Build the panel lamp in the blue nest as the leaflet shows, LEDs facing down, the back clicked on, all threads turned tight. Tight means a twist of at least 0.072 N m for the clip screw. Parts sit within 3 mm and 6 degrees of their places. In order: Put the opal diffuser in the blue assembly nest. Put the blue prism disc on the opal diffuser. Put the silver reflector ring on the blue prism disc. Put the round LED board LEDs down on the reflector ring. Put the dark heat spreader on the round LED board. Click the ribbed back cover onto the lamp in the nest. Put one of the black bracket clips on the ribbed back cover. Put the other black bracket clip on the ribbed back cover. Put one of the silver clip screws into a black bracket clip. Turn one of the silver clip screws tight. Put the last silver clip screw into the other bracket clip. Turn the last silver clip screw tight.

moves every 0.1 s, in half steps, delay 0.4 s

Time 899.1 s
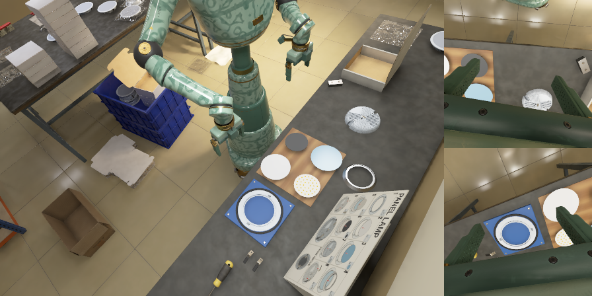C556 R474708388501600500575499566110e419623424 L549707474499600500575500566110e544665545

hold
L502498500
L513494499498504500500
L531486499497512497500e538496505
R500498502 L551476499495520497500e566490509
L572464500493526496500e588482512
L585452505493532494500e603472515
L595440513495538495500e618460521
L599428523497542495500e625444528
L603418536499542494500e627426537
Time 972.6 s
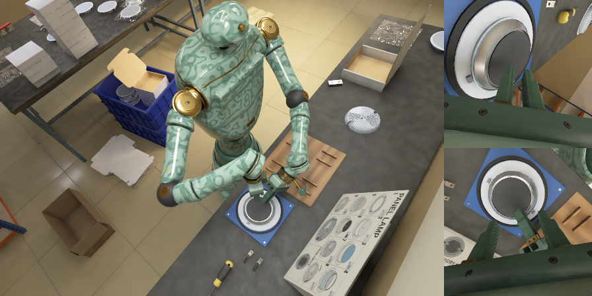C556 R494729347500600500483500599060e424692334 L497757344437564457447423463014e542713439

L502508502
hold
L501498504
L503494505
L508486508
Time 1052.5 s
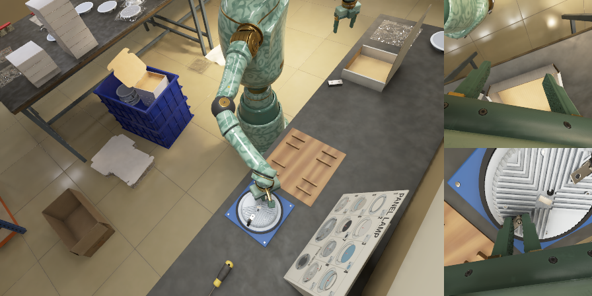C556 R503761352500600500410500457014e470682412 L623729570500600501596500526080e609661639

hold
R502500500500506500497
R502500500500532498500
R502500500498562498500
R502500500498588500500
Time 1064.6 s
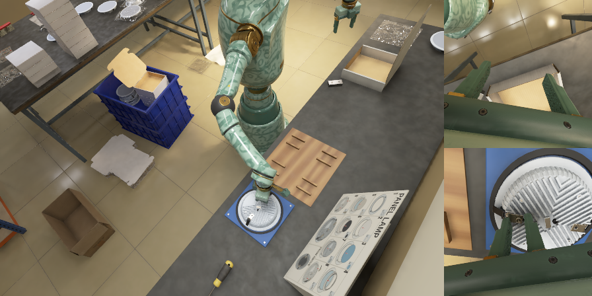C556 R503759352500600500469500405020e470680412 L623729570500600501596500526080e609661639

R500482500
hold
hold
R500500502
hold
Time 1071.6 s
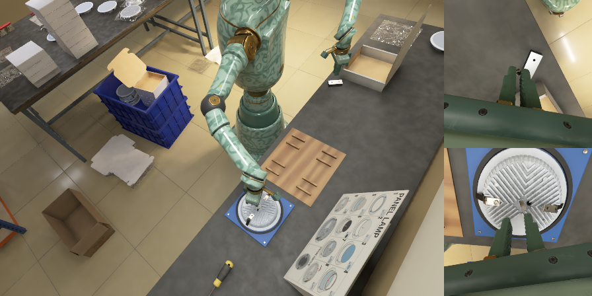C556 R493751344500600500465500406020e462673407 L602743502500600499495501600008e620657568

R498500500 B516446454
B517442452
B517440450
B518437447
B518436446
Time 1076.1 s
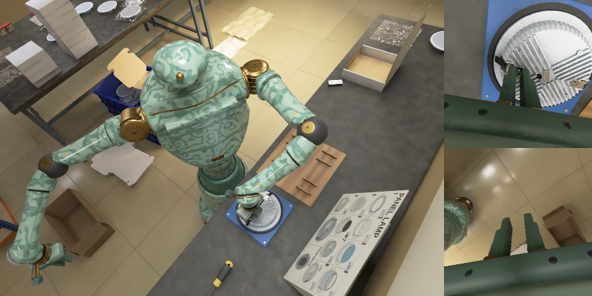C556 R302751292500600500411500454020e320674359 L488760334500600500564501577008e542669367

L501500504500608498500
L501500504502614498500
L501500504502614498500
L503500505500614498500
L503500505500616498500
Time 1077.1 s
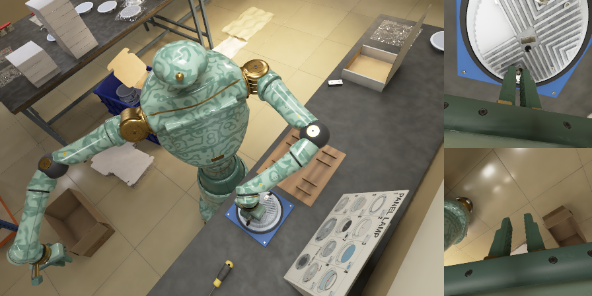C556 R302751292500600500411500454020e320674359 L487760334499600500573500432008e545678369

L503500503500616498500
L503500503498614498500
L503500503498616498500
L503500503498614498500
L504500501500616498500
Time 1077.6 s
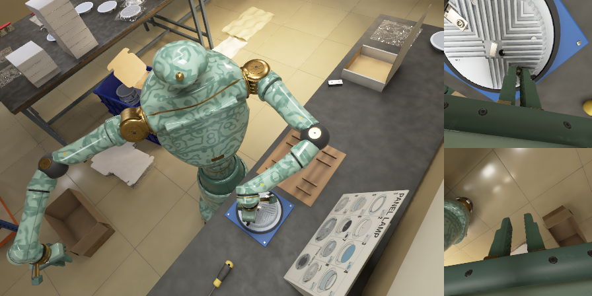C556 R302751292500600500411500454020e320674359 L487760334499600500474500404008e546683371

L502500500500616498500
L502498500498616498500
L502498502498614498500
L502500502500612498500
L500500500500614498500
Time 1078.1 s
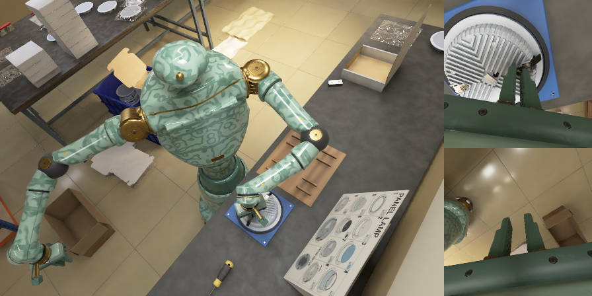C556 R302751292500600500411500454020e320674359 L488761334499600500401499489008e547688373

L500498500500612498500
L500498502498602500500
L500500502500582500500
L502500500500548498500
hold
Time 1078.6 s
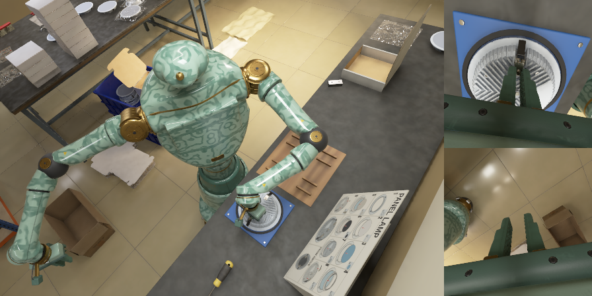C556 R302751292500600500411500454020e320673359 L488761334500600500435500576008e547692374

hold
L500498502500500500506
hold
hold
hold
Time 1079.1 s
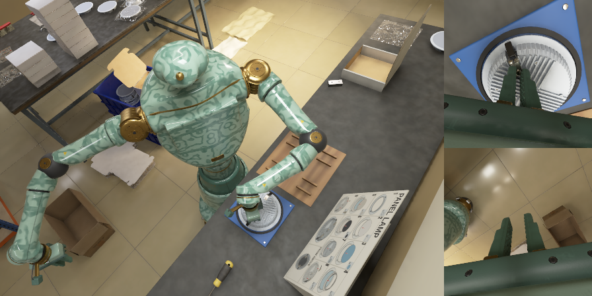C556 R302751292500600500411500454020e320673359 L488761334500600500479500598008e547694375

L500500500500494500500
L500500500500468500500
L500498500500438502500
L500498500500414502500
L502500502500398502500
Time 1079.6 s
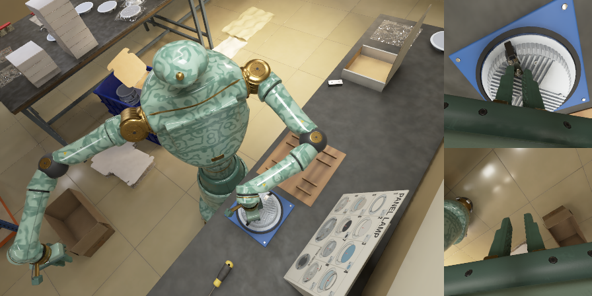C556 R302751292500600500411500454020e320674359 L488761335500600500479500598014e547694375

L500500502500394500500
L500498500500392500500
L500498500500392502500
L500498502500390502500
L500498502500392500500
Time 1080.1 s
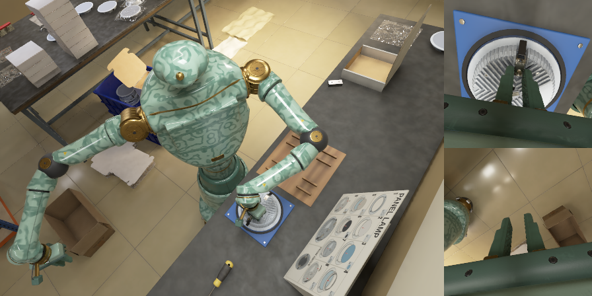C556 R302751292500600500411500454020e320674359 L488761335500600500420500559014e547692374

L500500502500392502500
L500500500500392502500
L500498500500392502500
L500498500502392500500e496476491
L500498502502392500500
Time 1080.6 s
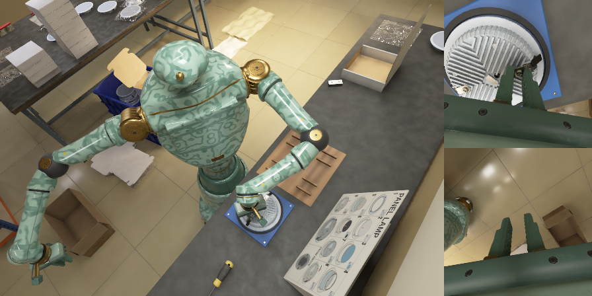C556 R302751292500600500411500454020e320673359 L487761335500600500407500462014e547688373

L500498502500390502500
L500498500500392502500
L502500500500392502500
L500498500500392500500
L500500502502392500500
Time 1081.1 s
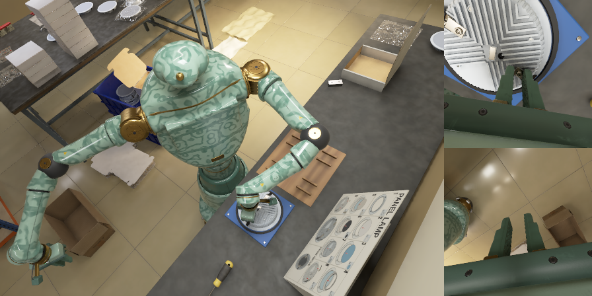C556 R302751292500600500411500454020e320673359 L487760335500600500495500400014e546682371

L500498500500392502500
L500498502500390502500
L500498502500392502500
L500500502500392502500
L500500502500392502500
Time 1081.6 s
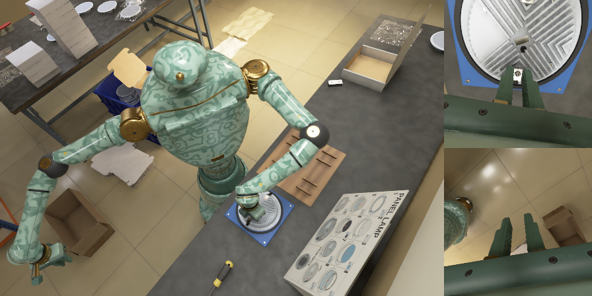C556 R302751292500600500411500454020e320673359 L488761335500600500577500436014e545679370

L500498500500392502500
L500498500502394502500
L500498500500406502500
L500500502500422500500
L500498502500456500500e493484496
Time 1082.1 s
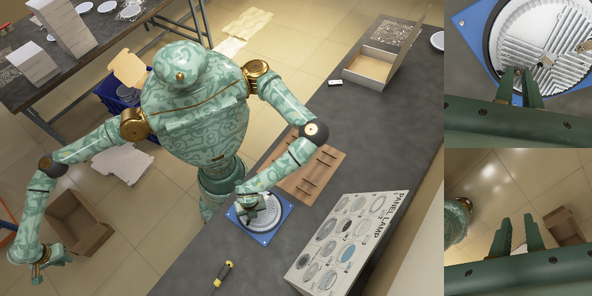C556 R302751292500600500411500454020e320673359 L488761335500600500591500542014e543673368

hold
hold
L500500500500500500500
hold
L500500500500500500495
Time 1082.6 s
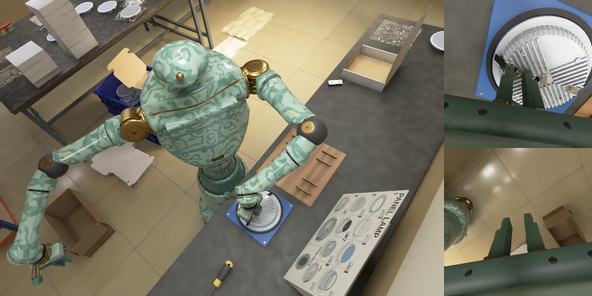C556 R302751292500600500411500454020e320673359 L488760335500600500554500584014e541669367

hold
L500498502500500500496
L502498502500500500497
hold
hold
L500500502500506500500
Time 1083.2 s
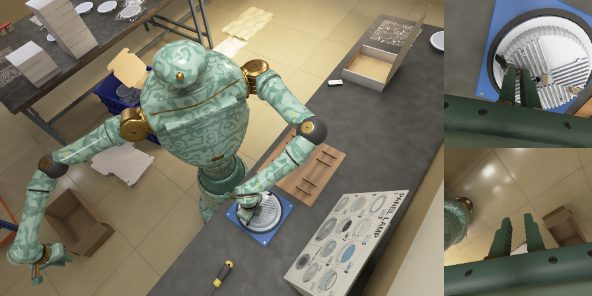C556 R302751292500600500411500454020e320674359 L487760334500600500554500584009e541669367

L502500502500532500497
L502498502500564500500
L501498504500588498500
L502500502500602498500
L502500502500608498500
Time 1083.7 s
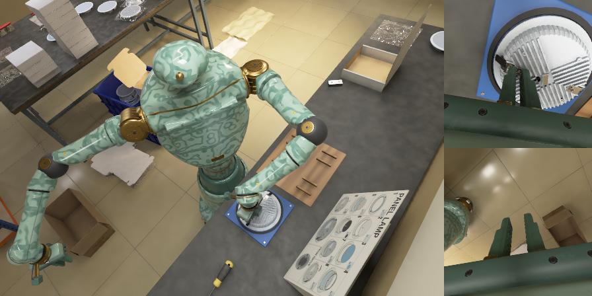C556 R302751292500600500411500454020e320673359 L487760334500600500562501578008e542670367

L502500502500610498500
L502500502500608498500
L502500502500608498500
L502500502500608498500
L502500502500610498500
